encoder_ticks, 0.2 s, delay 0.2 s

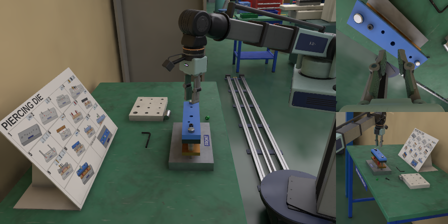R joints -58 104 143 143 0 -102 -4, 443 619 201, 2 4 -100, 88 -48 0, 23. Torso joints 614. Base. Camera 175 1352 556, 39 -80 -46, -91 -42 -4
1393,3235,143,143,2051,889,2005,23,614,0,0,2048

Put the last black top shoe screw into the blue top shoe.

1439,3234,116,116,2017,919,2381,26,614,0,0,2048
